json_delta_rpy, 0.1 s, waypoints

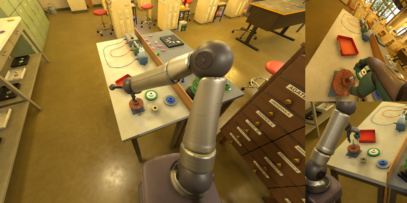R 542 187 130, 0 0 -100, 99 -13 0, 50, tips 15 14 124, 24 79 126, 6 79 125, -10 41 66, -22 39 59. Camera 17 144 733, 61 -8 -79, -13 -99 0

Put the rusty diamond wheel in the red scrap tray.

{"arm": {"position": {"x": 0.4, "y": -0.2, "z": -23.2}, "rotation": {"roll": 0.0, "pitch": -0.3, "yaw": -0.3}, "grip": 0.51, "thumb": {"thumb_x": 0.1, "thumb_y": 0.0, "thumb_z": 0.0}, "index": {"index_x": 0.0, "index_y": 0.2, "index_z": 0.0}, "middle": {"middle_x": 0.0, "middle_y": 0.1, "middle_z": 0.0}, "ring": {"ring_x": -0.1, "ring_y": 0.0, "ring_z": 0.2}, "little": {"little_x": 0.6, "little_y": -0.1, "little_z": -0.2}}}
